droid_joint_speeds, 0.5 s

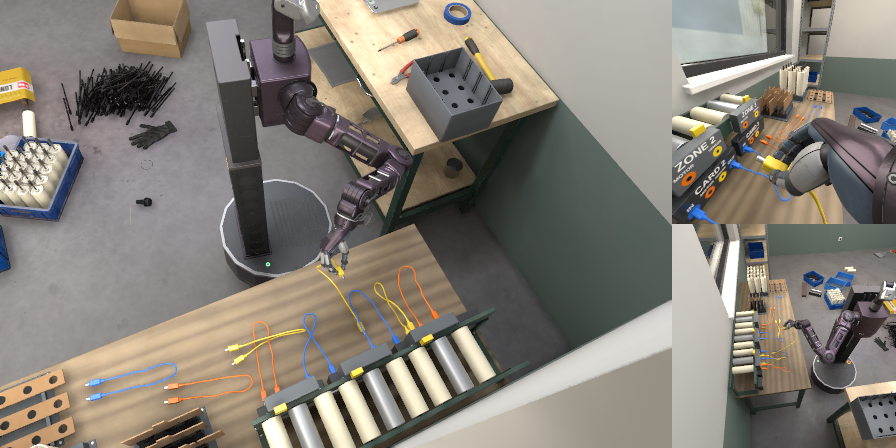R joints 65 23 83 128 113 67 -142, 66 -598 1036, 11 -62 -78, -98 -17 0, 10, tips 13 27 104, 20 50 105, 4 50 105, -9 35 47, -18 35 43. Torso joints 655. Base. Camera -171 -1081 2232, 19 45 -87, 96 -26 8

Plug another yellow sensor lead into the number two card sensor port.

[0.44, 0.16, -0.59, 0.00, -0.15, 0.01, -0.10, 1.00, 0.000, 0.000, 0.000, 0.000, 0.000, 0.000, 0.000, 0.000, 0.000, 0.000, 0.000, 0.000, 0.000, 0.000, 0.000, -0.002, 0.000, 0.000, 0.000]
